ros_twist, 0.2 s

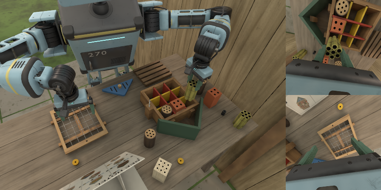R 437 -182 1000, 0 0 -100, 0 -100 0, 110. L 428 342 1020, 1 0 -100, -97 -24 -2, 45. Base. Camera 916 -66 1651, -60 20 -77, 29 96 2

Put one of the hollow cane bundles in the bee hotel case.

right_twist: {linear: {x: 0.000, y: 0.000, z: 0.000}, angular: {x: 0.00, y: 0.00, z: 0.00}}
right_gripper: {position: 0.110}
left_twist: {linear: {x: -0.007, y: -0.007, z: -0.006}, angular: {x: 0.00, y: 0.00, z: 0.00}}
left_gripper: {position: 0.037}
cmd_vel: {linear: {x: 0.000, y: 0.000}, angular: {z: 0.00}}
